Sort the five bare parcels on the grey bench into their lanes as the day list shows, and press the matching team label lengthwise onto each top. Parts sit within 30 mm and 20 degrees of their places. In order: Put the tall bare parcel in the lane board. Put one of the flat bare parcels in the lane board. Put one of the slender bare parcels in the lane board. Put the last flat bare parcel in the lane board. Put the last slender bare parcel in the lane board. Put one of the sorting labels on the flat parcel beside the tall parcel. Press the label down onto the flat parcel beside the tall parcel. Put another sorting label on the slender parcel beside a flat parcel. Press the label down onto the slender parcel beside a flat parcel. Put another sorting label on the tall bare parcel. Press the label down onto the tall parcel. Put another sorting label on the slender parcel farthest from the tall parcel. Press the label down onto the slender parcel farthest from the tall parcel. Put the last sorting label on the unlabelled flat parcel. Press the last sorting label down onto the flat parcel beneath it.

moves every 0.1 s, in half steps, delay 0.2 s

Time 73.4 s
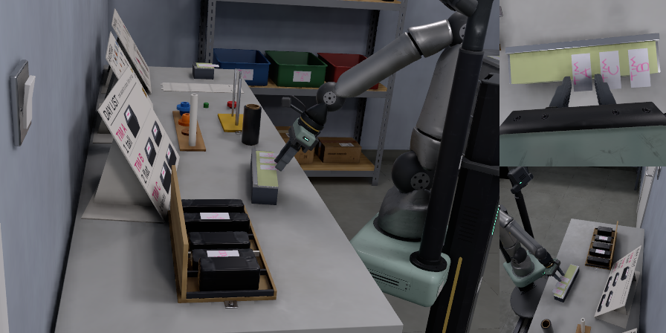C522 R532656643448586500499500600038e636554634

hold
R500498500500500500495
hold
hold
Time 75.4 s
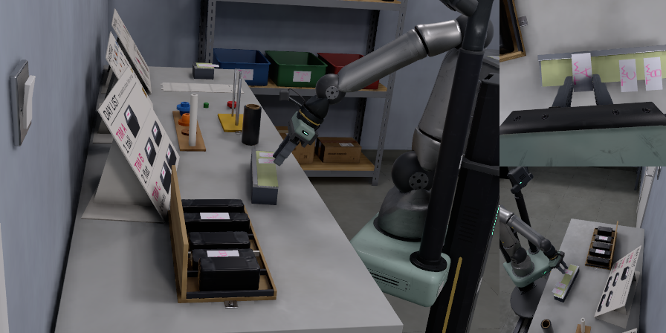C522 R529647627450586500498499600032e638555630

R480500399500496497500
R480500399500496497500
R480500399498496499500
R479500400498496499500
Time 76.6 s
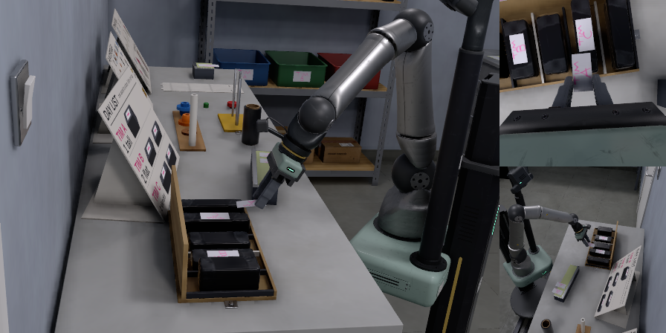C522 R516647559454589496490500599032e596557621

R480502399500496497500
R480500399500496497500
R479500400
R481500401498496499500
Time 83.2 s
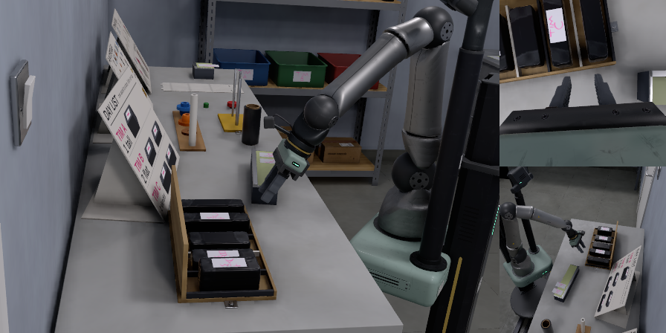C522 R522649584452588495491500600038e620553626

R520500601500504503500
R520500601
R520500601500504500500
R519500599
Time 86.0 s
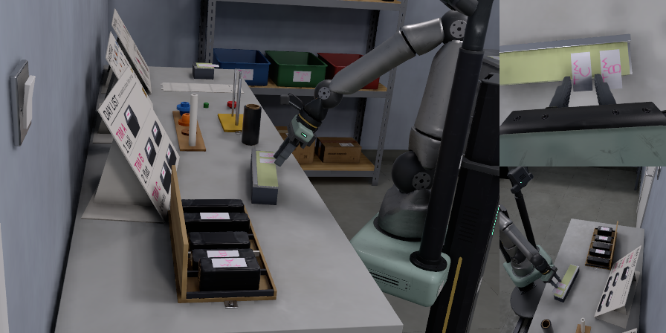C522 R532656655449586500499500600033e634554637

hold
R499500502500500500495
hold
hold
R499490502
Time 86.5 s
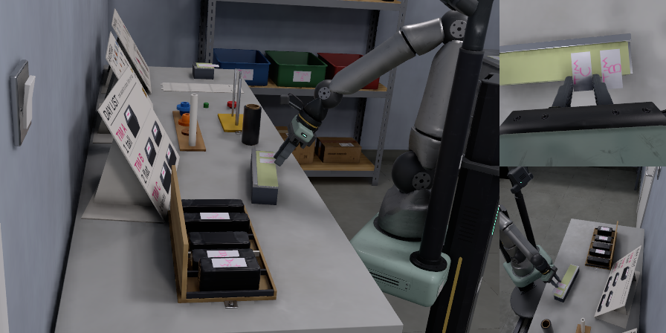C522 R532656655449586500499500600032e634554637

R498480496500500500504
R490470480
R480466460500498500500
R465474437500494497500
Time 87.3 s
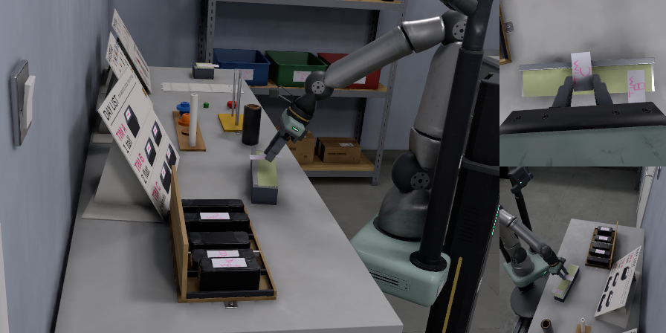C522 R522648636451587498494499600031e630553633

R450502406500492497500
R450500406500492497500
R452500407500492497500
R450502406501492496500
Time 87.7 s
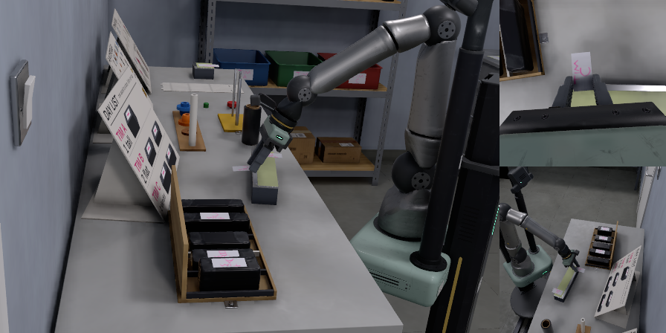C522 R511649615454589495488500599031e616553630

R452502407501492496500
R451504409500494497500
R453504416
R463506433
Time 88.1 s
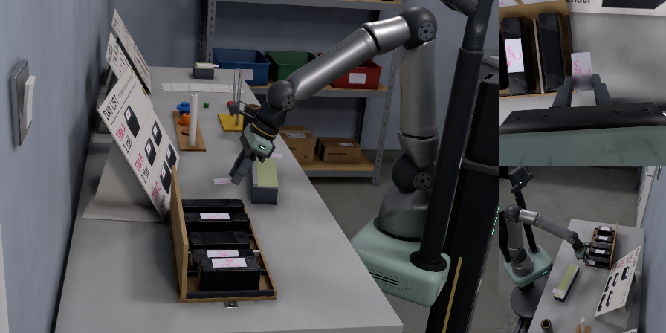C522 R500649595457590493483500599031e601555626

R474504454
R488502476
R496502492
hold
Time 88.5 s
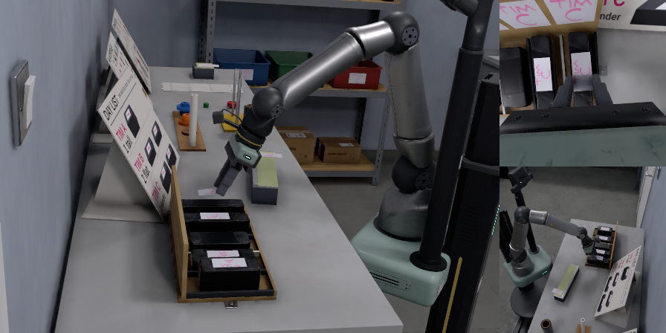C522 R494650584457590493483500599031e593558622

hold
R502510501
R502520501
R499522502
R499516502
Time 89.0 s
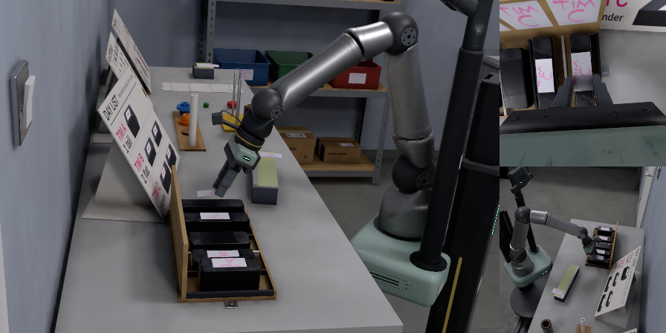C522 R494652584457590493483500598031e592558622

R500512500
R500508500499498502510
R500504500500498500506
R500502500500500500500
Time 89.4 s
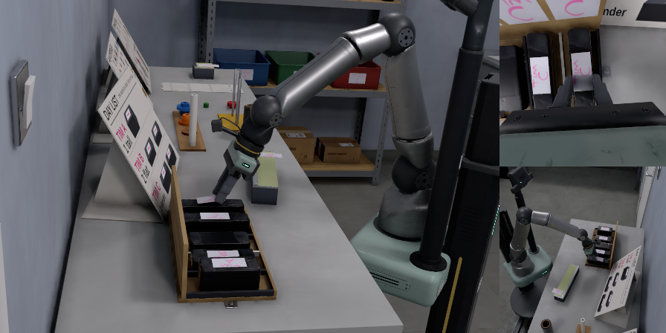C522 R494655584457590492482500598031e591558622

hold
hold
hold
R500498500
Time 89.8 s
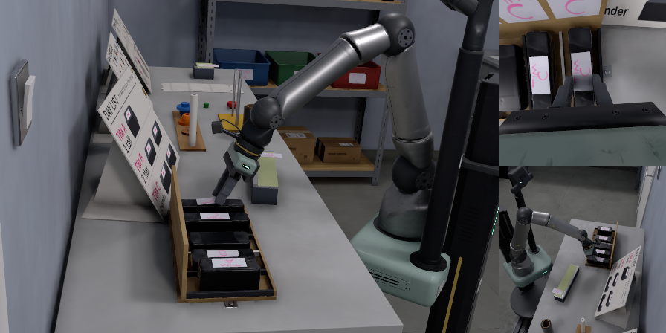C522 R494656584457590492482500598037e591558621

R497492500
R490486500500500500495
R474490495
R459496492500500500495
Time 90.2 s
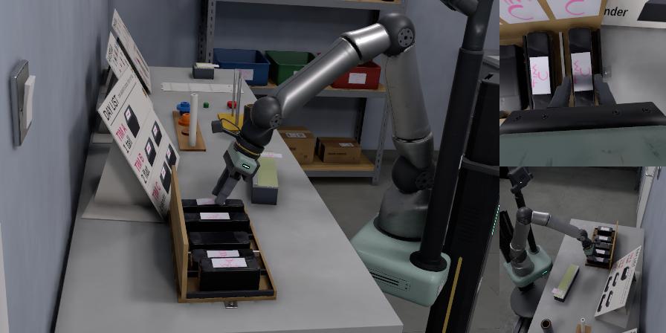C522 R493654584457590492482500598032e591558622

R459502492
R468508493500500500495
R480514497
R491516498500500500495
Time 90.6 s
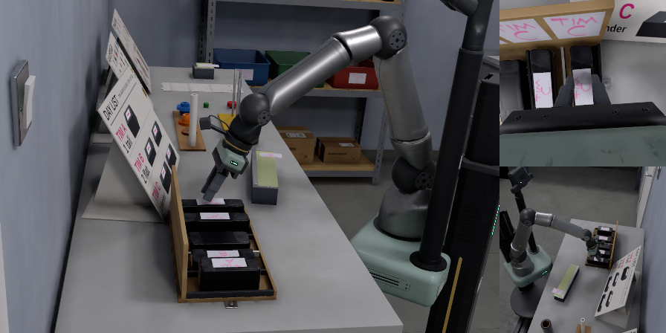C522 R486654582457590492482500598022e584561620

hold
R500506500500500500495
R500502500
R503494500
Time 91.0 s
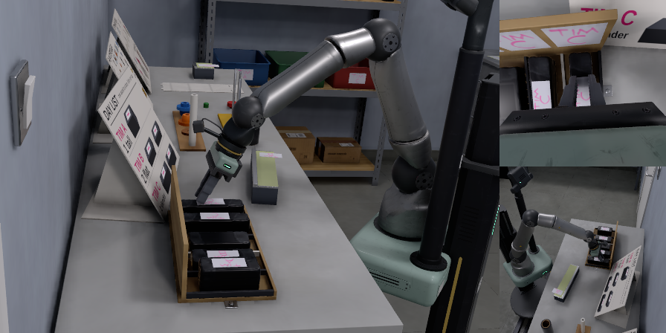C522 R484656582457590492482500598012e582562620

R518492503
R532496507
R525506503
R510512500
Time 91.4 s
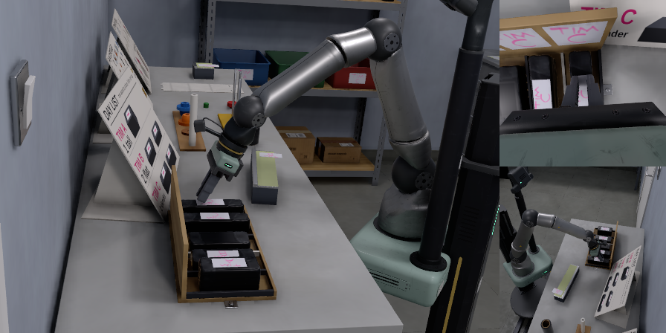C522 R486655582457590492482500598013e586560621

hold
hold
R500500500
R503494502
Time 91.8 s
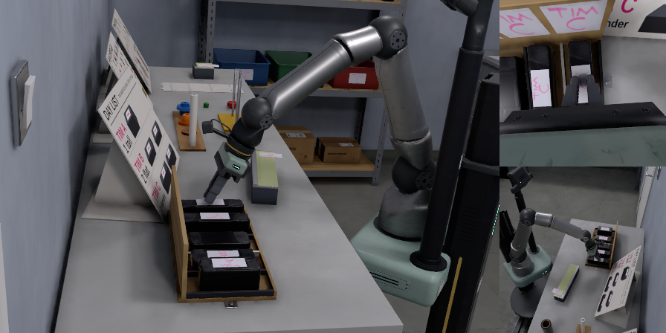C522 R489656583456590492482500598013e586560620

R518492503
R531496505
R525506503
R509512502
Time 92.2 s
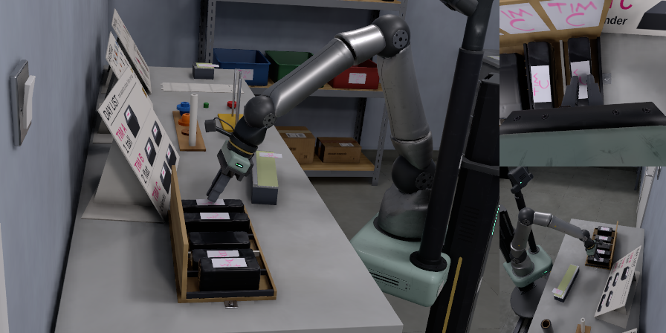C522 R492655583457590492482500598013e590559621

R502508501
R502506501
hold
hold
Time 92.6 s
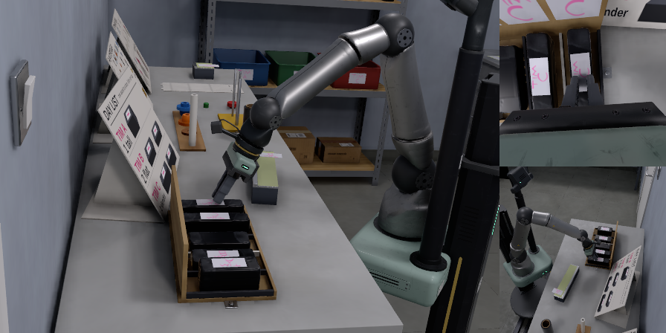C522 R493656583456590492482500598013e590559621

R502498501
R505488504
R515476516
R529470534
R540476560499504502500
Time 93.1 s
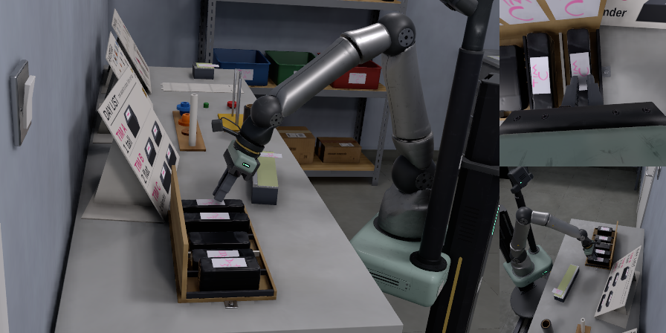C522 R495653585457590492482500598013e593558623

R547486582500506503500
R548494593500506503500
R546498596500506503525
R543500596500506503500
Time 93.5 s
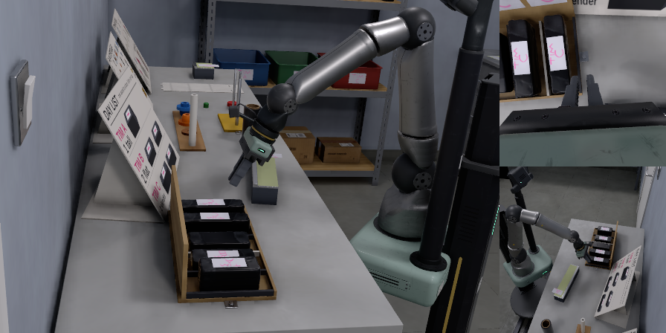C522 R505649602455589493486500599013e608554628

R544500595500506503500
R545500598499506502500
R545500598499506502500
R544500595500506503500e548502516
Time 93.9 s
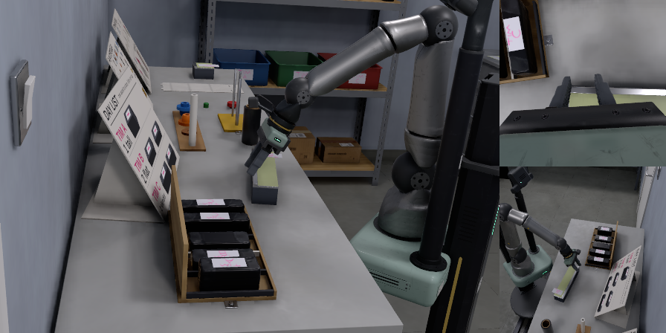C522 R515649623452588495490500599038e621553631

R546500596502506501500
R546500596502506501500
R545500598500506503500
R544500595500506503500
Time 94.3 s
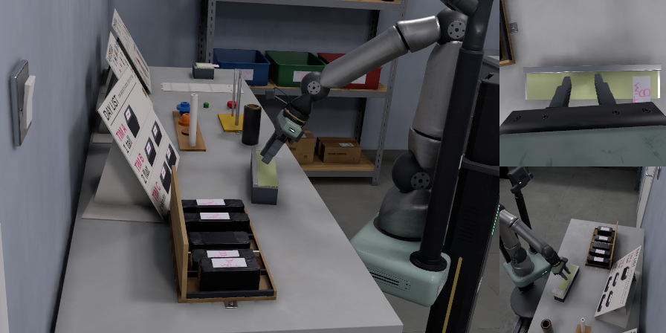C522 R525649645451587497494500600038e632554634

R541500590500506503500
R532500571
R523500549500504500500
R511500526
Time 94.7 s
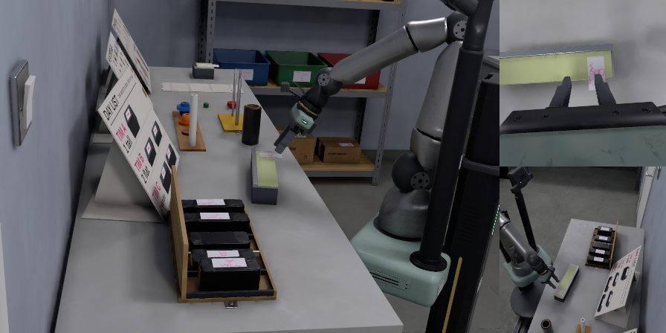C522 R533649664448586498498501600038e637554636

R504500508
hold
hold
R490512500
R483522500
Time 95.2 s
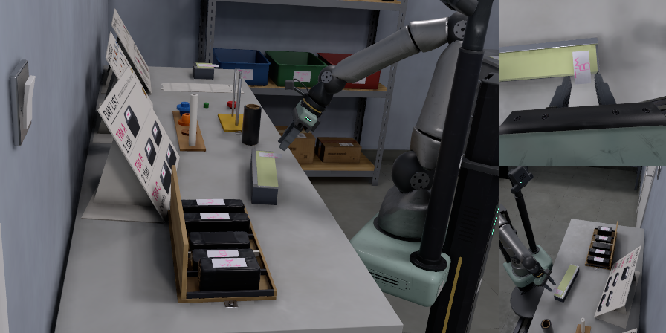C522 R535649667448586499499500600038e638555637

R483526500
R491524498
R496520499
R500514500
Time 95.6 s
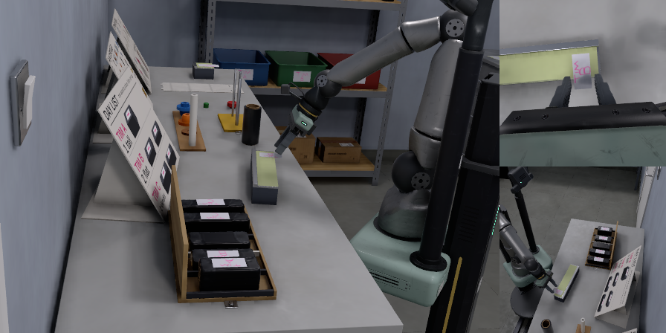C522 R532654667449586499499500600038e631554638

hold
R500502500
hold
R500500500500500500495
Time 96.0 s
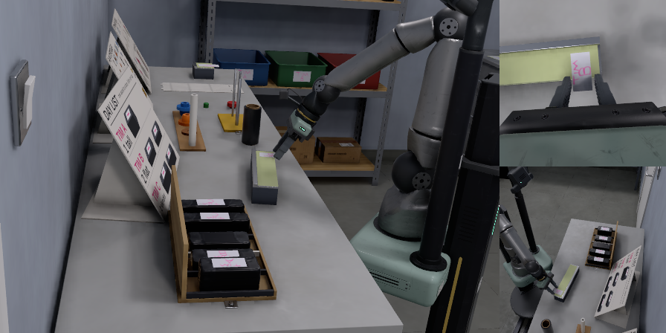C522 R532656667449586499499500600038e630554638

R500500500
R500500500502500501495
hold
hold
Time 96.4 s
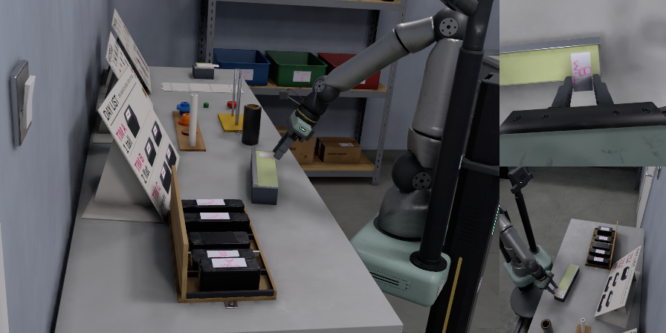C522 R532656667448586500499500600032e630554638

hold
R499500502501500498495
hold
R499500502500500500500
hold
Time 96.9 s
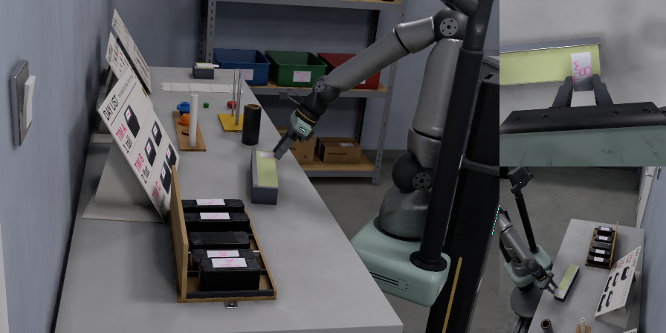C522 R532656667449586500499500600032e630554638

hold
R501492498
R501480496
R496468482
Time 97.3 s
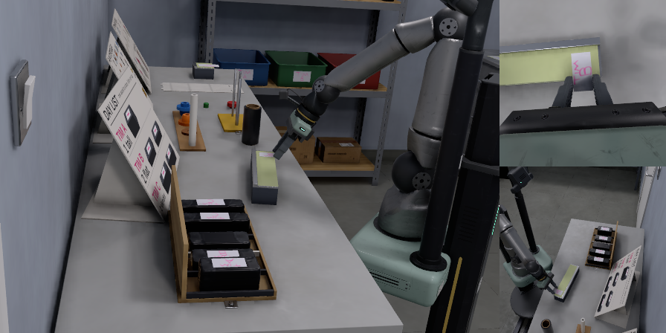C522 R532656667449586500499500600032e630554638

R489464462
R481476434500496497500
R477490411500494497500
R473498398500494497500
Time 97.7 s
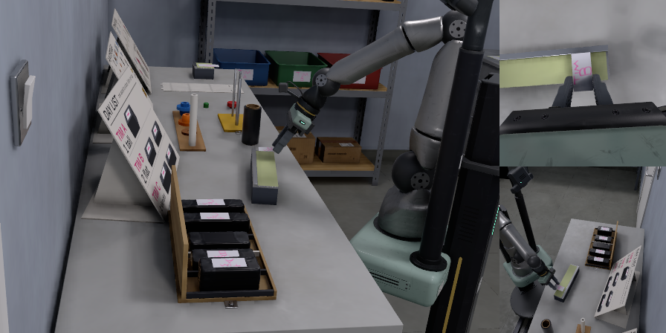C522 R530649658449586499498500600032e635554635

R473500398500494500500
R472500400500494500500
R473500398500494497500
R473500398500494497500
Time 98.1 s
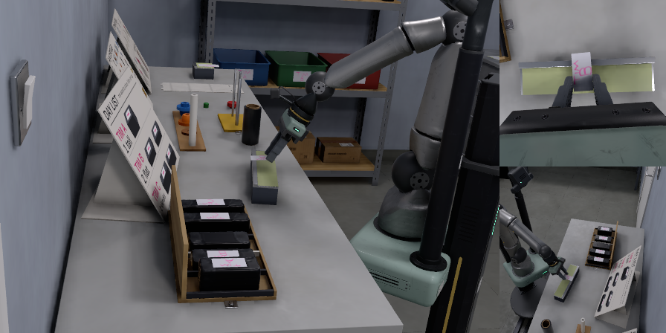C522 R524649636450587498494499600032e632553632

R473500398498494499500
R475500399498494499500
R473500398500494497500
R473500398
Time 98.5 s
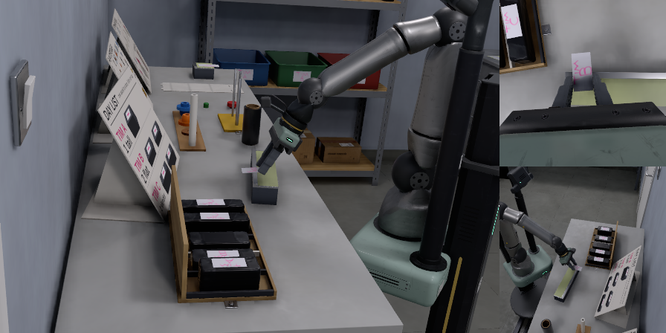C522 R518649613452588496489499599032e624553630

R472500400498496499500
R472500400498494499500
R473500398500494497500
R473500398501494498500
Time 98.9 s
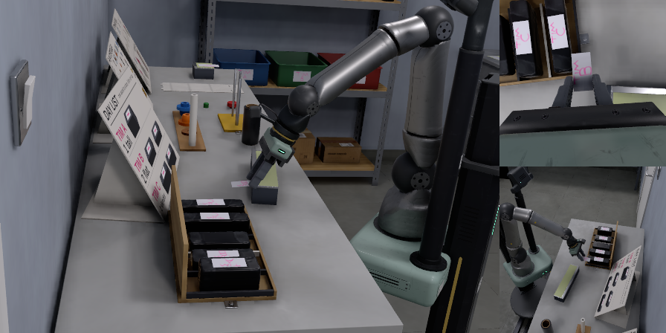C522 R512649591454589494486500599032e611554627

R472500400500494500500
R473502398498494499500
R475502399500494497500
R475504402500494497500e443524456
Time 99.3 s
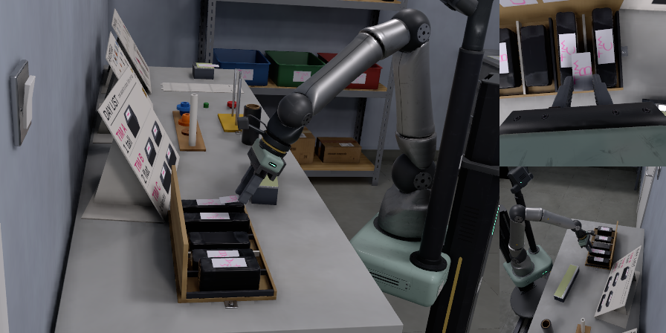C522 R506649568456589492482500598032e596557622

R476506408500494500500e449526455
R481518434500496500500e459522465
R489526464e472516477
R496518485
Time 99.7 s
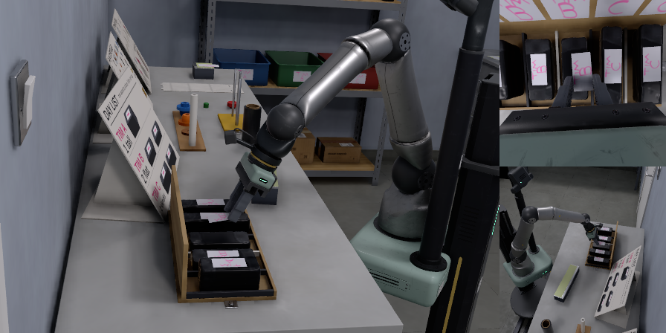C522 R501651549458590491478499598032e585562613

hold
hold
hold
R499510502500502500500
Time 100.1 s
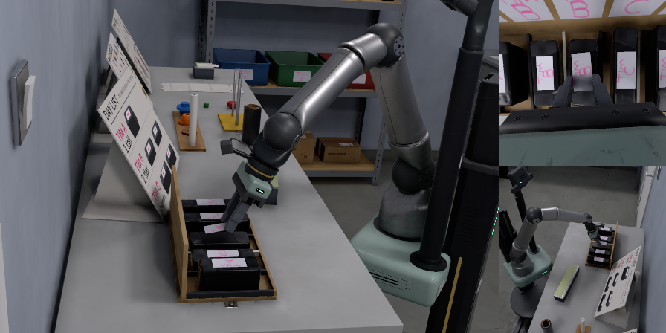C522 R501654547457590491478500598032e583563611

R498520503500504500500
R499522502
R502518501
R502514501
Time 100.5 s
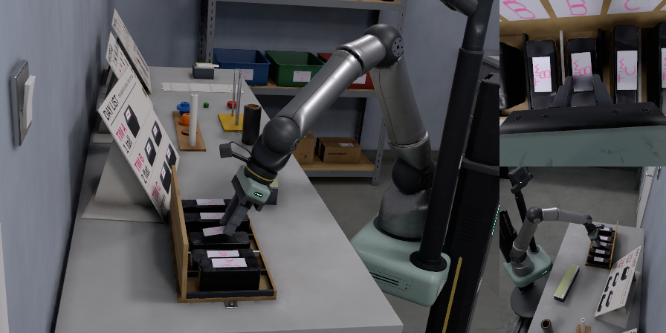C522 R500657547457590491480500598032e582564611

R500508500500500500510
R500504500500500500506
hold
hold
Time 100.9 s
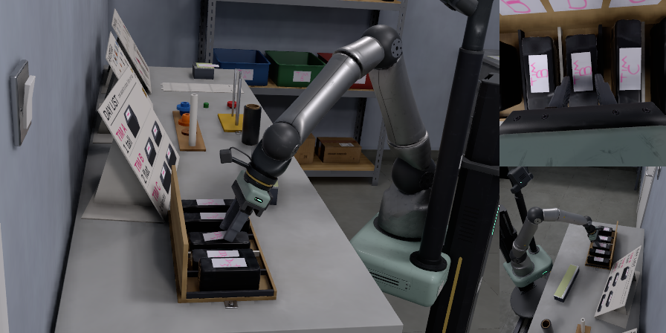C522 R500659547457590491480500598037e582564610

R498498499
R496492499
R490488497500500500495
R474488495
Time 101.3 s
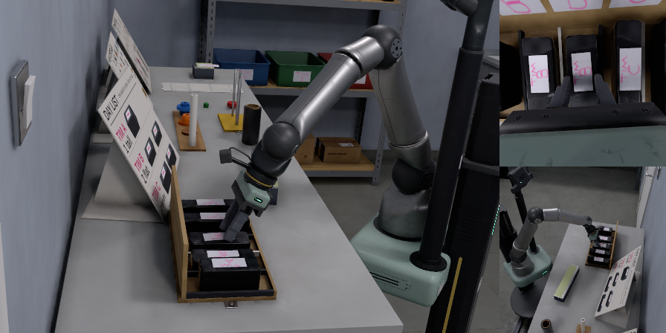C522 R500658547457590491480500598038e581564610

R460496493500500500495
R459502492
R466508492500500500495
R481514496
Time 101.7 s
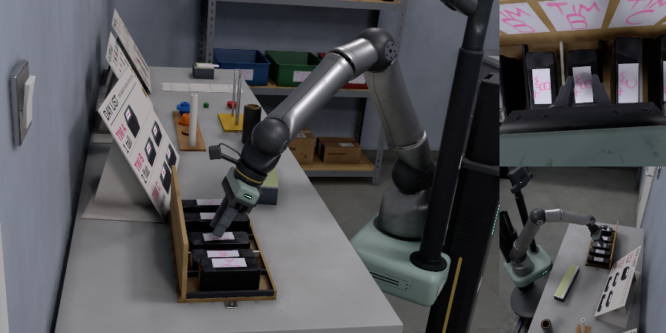C522 R493657546457590491480500598028e577567609

R491516498499500502495
R498510499
R500508500500500500495
R500502500
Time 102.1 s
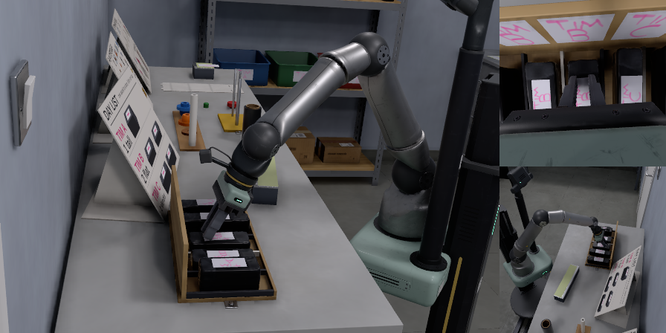C522 R490659545457590491480500598018e574568608

R504494501
R518492503
R531496505
R524506505
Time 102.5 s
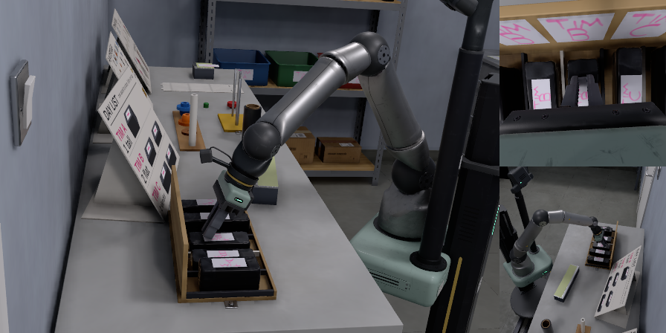C522 R492658545457590491480500598013e576568608

R510512503
R503510500
R503506500
R500500500
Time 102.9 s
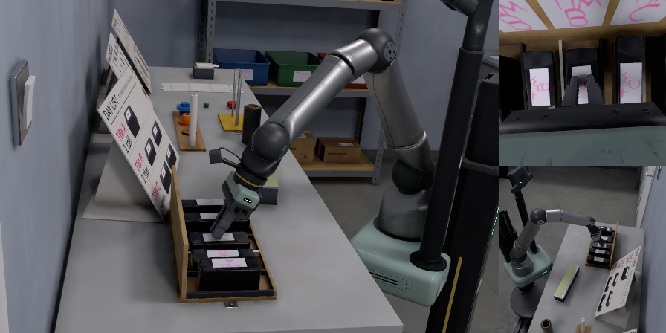C522 R495659546456590491480500598013e578566609

R504494501
R518492503
R531496505
R524506505
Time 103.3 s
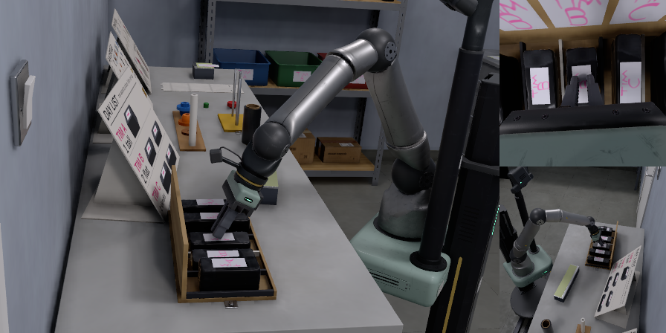C522 R497658547457590491480500598013e579565609

R509512502
R502510501
hold
hold
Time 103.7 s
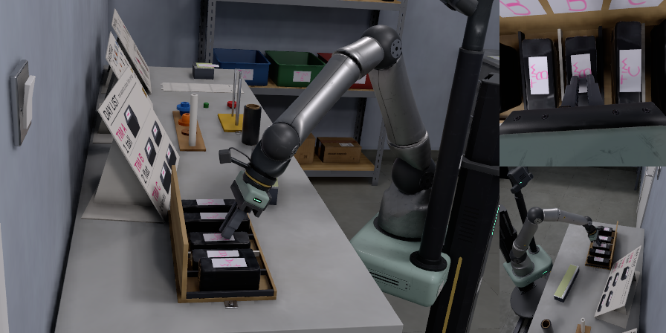C522 R500659547456590491480500598013e581564610

R502498501
R503488500
R509468502
R519450504
R538434506
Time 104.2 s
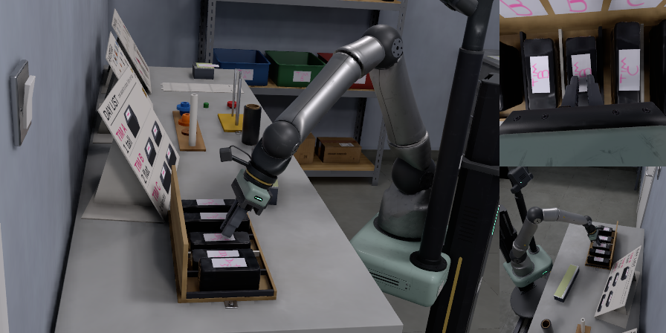C522 R501656547457590491480500598013e583563611

R552424506500500500540
R564424510500500500540
R568436513501500498540
R556452509501500498540
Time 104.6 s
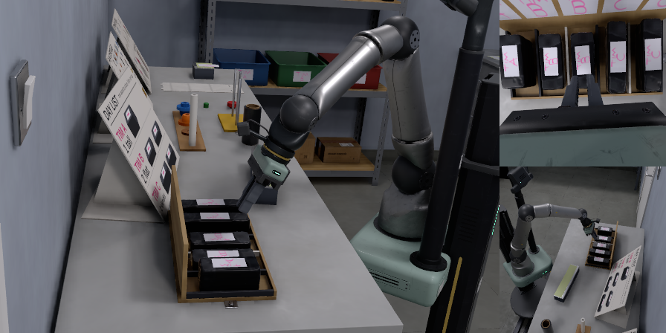C522 R512640549457590491480500598042e596557617

R538468506501500498540
R519484504500500500540
R507494500500500500540
R500500500501500498540
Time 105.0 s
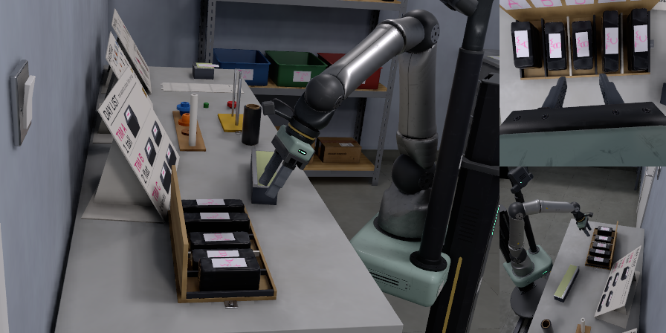C522 R521632551457590491479500598064e605555620

R500502500500500500517
hold
hold
hold
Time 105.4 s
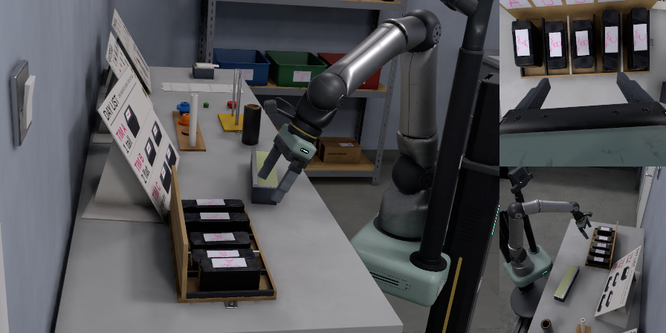C522 R521632551457590491479500598110e605555620

hold
hold
hold
hold
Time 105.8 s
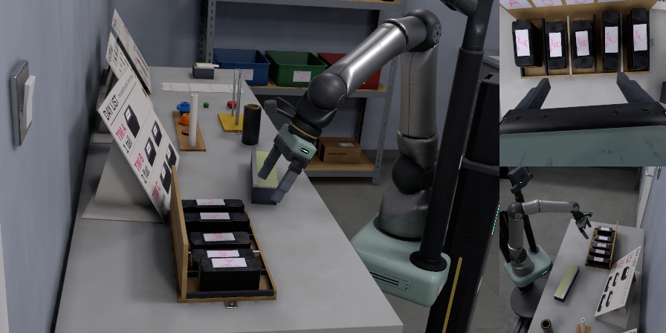C522 R521632551457590491479500598110e605555620

hold
hold
hold
